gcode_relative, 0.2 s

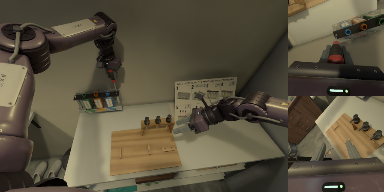R 448 -36 308, -16 73 -67, 91 -16 -38, 56. L 641 350 347, 7 3 -100, 0 100 3, 29. Base. Head 16 47. Camera 135 23 810, 65 19 -73, 28 -96 0

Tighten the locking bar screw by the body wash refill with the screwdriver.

T1 G91 G1 X0.3 Y0.3 Z-0.1
T2 G91 G1 X1.3 Y-0.6 Z-0.2 A-1.6 B-0.5 C24.1 S0.0
